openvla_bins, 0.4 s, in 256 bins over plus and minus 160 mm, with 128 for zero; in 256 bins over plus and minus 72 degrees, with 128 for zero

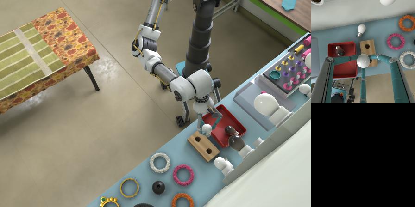R 236 114 1117, 25 67 70, -97 13 21, 38, tips 0 -25 198, 22 13 199, -22 13 199. Base. Camera 1194, -4 -47 -88

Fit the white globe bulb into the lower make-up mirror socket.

154 116 114 116 182 140 34 128 128 128 128 128 128 128 128 128 128 128 128
